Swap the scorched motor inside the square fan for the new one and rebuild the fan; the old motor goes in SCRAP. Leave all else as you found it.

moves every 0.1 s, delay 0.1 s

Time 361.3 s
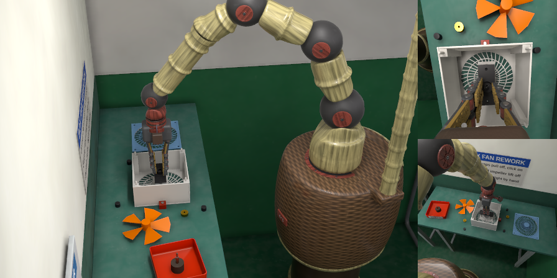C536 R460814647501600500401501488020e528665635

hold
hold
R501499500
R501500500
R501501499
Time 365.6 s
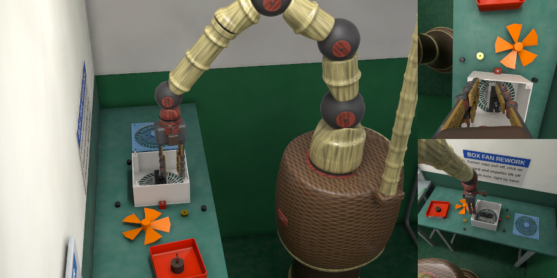C536 R474800622501600501404501472036e544651622

R519516472499493500500
R512525482499495499500
R506531490
R503535497499499500500
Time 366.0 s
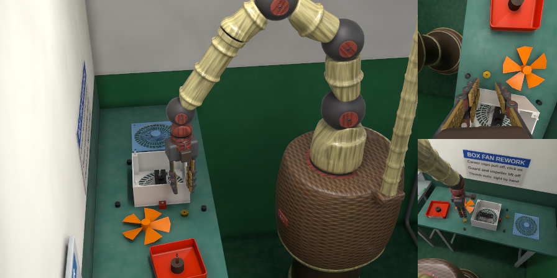C536 R481808612501600500407501464036e541655618

R501533500
R502527501
R502520500
R501511500
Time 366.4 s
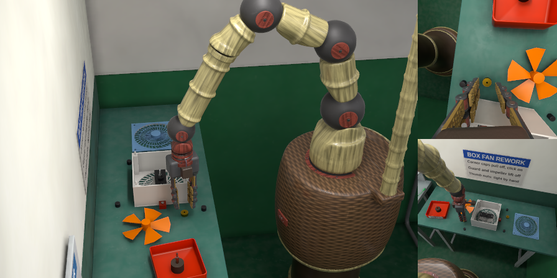C536 R481822611501600500407501463036e534662617

R501505500
hold
hold
hold
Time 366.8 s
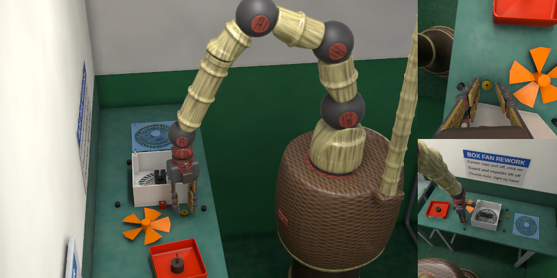C536 R481824611500600499407500463036e533663617

R501500501
R501503501
R501508501
R501512500500500500477
R501511500
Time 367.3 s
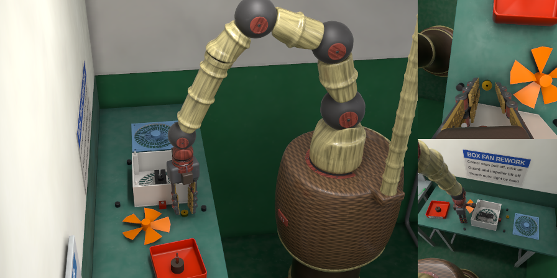C536 R481827611501600499407500463036e531665617

R501506500
Re489501497
hold
R501499500
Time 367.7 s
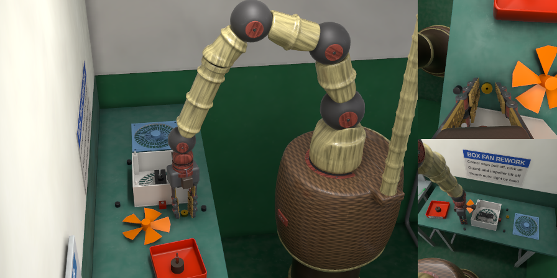C536 R481829611500600499407500463031e529666617

hold
hold
hold
hold
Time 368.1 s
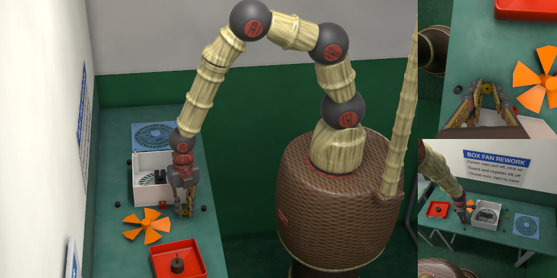C536 R481830611501600499407500463022e529666616

R500497500
R500494500
R501487500
R502478501
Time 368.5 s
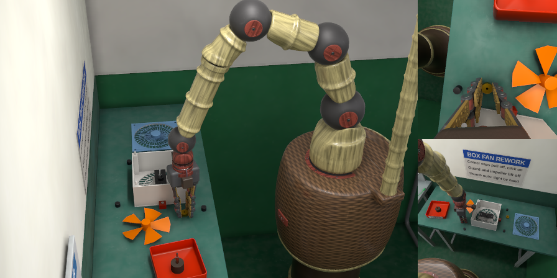C536 R481828611501600499407500463022e530665617

R501467501
R499459502500499500500
R496454506501497499500
R490453512500495499500
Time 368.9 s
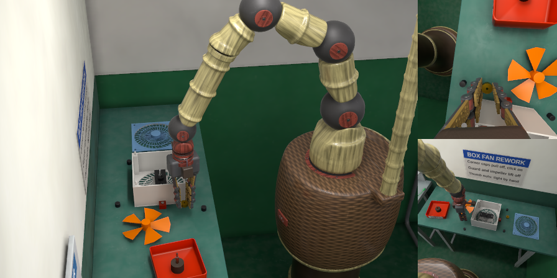C536 R481815612500600499407500462022e539656618

R483458522500493499500
R476466531500492500500
R472479537500491500500
R471493539501491500500
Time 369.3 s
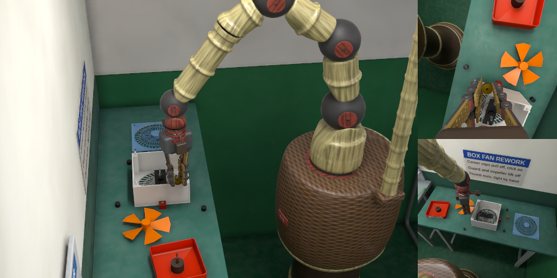C536 R473799621501600499412500453022e542652624

R473508535501492500500
R478519528501492500500
R486527518501494501500
R493530510501496502500
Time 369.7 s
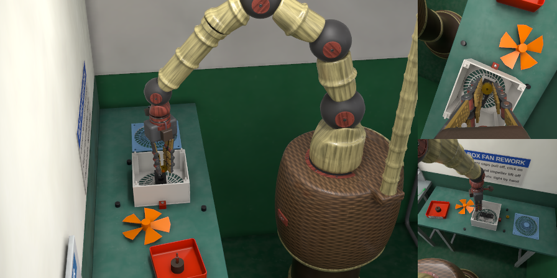C536 R462804635502600499418501443022e532659629

R499528503
R502522500500499501500
R501513499
R501506499
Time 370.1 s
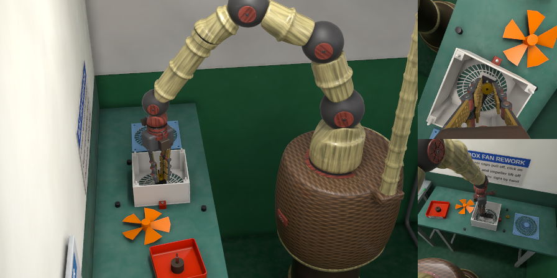C536 R461815636501600500419501441022e527664630

hold
hold
hold
R502499500
hold
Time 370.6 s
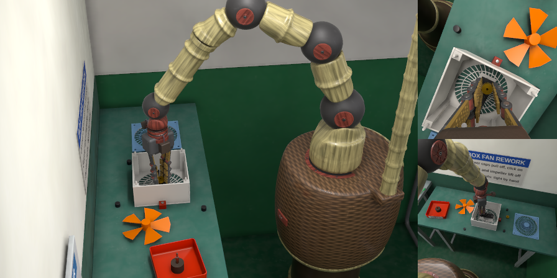C536 R461816636501600500419500441022e527664630

hold
R501500500
R501501500
R501502500
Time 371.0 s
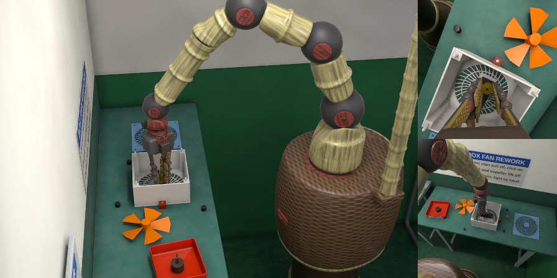C536 R461817637501600500419500441022e526665631

R501501500
R502502500
R502502499
R502503499
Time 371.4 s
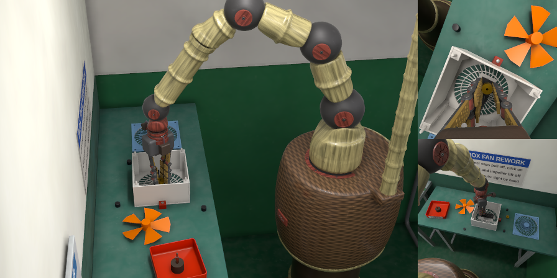C536 R461818637501600500419500441022e526666631

R502504499
R502505499
R501499500
hold
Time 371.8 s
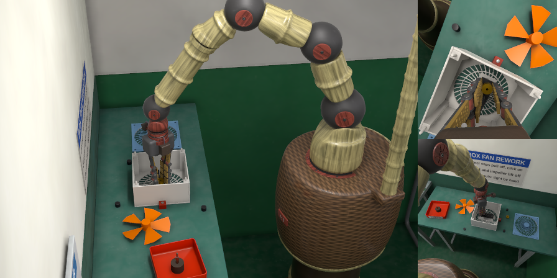C536 R461818637500600500419500441022e525666631

hold
hold
hold
hold
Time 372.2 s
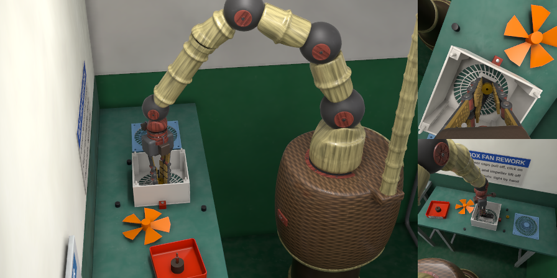C536 R461818637501600500419500441022e526666631

R502499499
R502499499
hold
R502500499
R502501499
R502502499
R502504499
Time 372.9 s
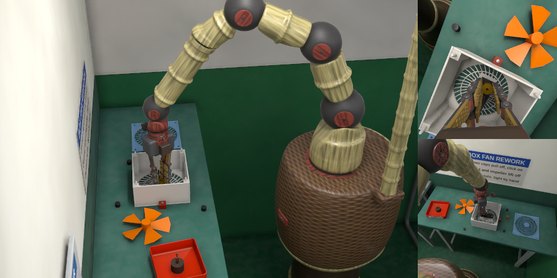C536 R461818637500600500419500441022e526666631

R502505499
R502506499
hold
R501499500
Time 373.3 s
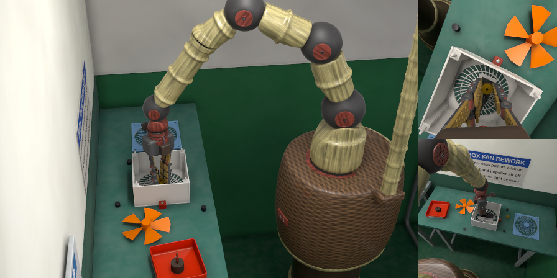C536 R461818637500600500419500441022e525666631

hold
hold
hold
hold
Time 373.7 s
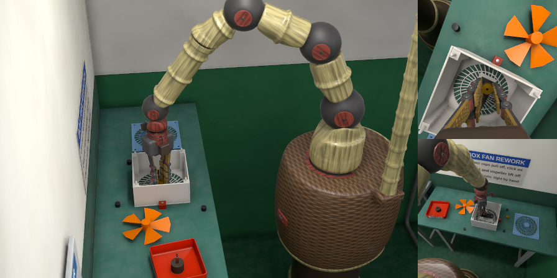C536 R461818637501600500419500441022e526666631

hold
R503498499
hold
R501497499
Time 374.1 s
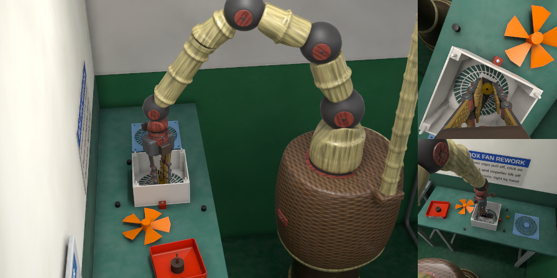C536 R461818637501600500419500441022e526666631

R500496500
R500495500
hold
hold
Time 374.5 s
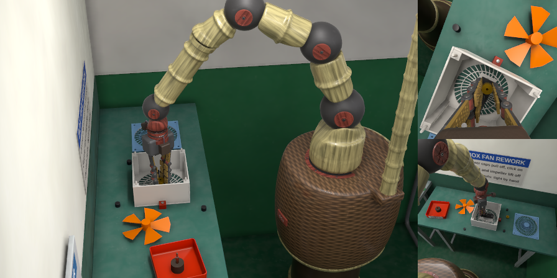C536 R461817637501600500419500441022e526665631

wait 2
R501499499
R502500499
R502501499
R502502499
